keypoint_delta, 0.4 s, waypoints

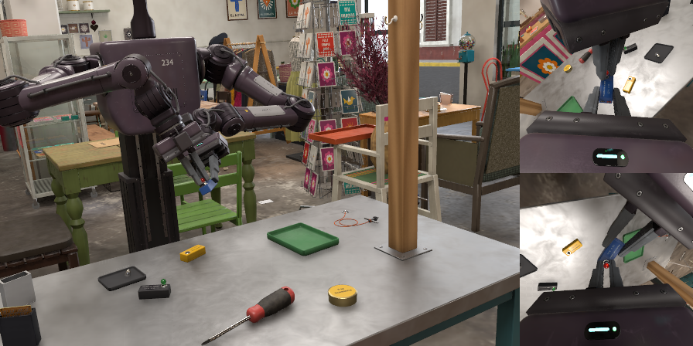R -157 302 1156, 45 89 -5, 81 -38 46, 10. L -145 319 1196, 10 53 -84, -88 45 18, 24. Camera 1337, -2 25 97, 100 7 0

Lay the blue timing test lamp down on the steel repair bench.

R499501500494503497507497504 L500500500521488495479510503
